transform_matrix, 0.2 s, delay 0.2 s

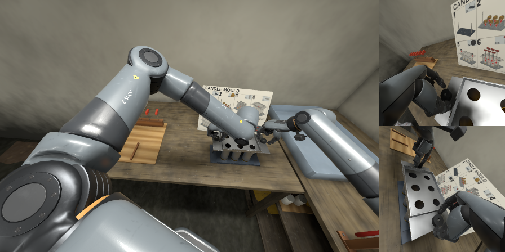R 655 -115 157, -1 -1 -100, 42 91 -1, 19, tips 17 22 124, 26 71 125, 6 44 75, -13 40 67. L 554 106 158, 0 0 -100, -24 -97 0, 19, tips 17 -22 124, 26 -70 125, 6 -44 75, -13 -40 66. Base. Head 27 45. Camera 123 37 647, 63 32 -70, 46 -89 0
right matrix: -0.907 0.421 -0.007 0.655 0.421 0.907 -0.012 -0.115 0.002 -0.014 -1.000 0.157; gripper: 0.019; thumb: 0.017 0.022 0.124; index: 0.026 0.071 0.125; middle: 0.006 0.044 0.075; ring: -0.013 0.040 0.067
left matrix: 0.971 -0.240 -0.001 0.554 -0.240 -0.971 -0.004 0.106 0.000 0.004 -1.000 0.158; gripper: 0.019; thumb: 0.017 -0.022 0.124; index: 0.026 -0.070 0.125; middle: 0.006 -0.044 0.075; ring: -0.013 -0.040 0.066
base: 0.000 0.000 0.000
head: 0.473 0.779

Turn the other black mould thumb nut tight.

right matrix: -0.928 0.373 -0.007 0.655 0.373 0.928 -0.012 -0.115 0.002 -0.014 -1.000 0.157; gripper: 0.010; thumb: 0.017 0.027 0.124; index: 0.026 0.064 0.125; middle: 0.006 0.043 0.075; ring: -0.013 0.041 0.067
left matrix: 0.983 -0.185 -0.002 0.554 -0.185 -0.983 -0.004 0.105 -0.001 0.004 -1.000 0.157; gripper: 0.011; thumb: 0.017 -0.027 0.124; index: 0.026 -0.065 0.125
